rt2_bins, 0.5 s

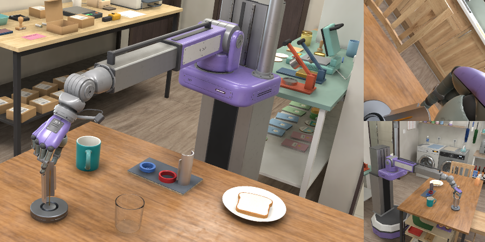R 945 101 152, 7 -19 -98, 94 34 0, 21, tips 15 16 122, 15 71 123, 7 33 70, -8 29 64, -17 31 57. Base. Camera 1748 1118 868, -74 -54 -39, -63 77 12

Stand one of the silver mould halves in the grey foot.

0 129 130 121 124 127 128 240 128 128 128 128 128 128 128 128 128 128 128 128 128 128 128 128 128 128
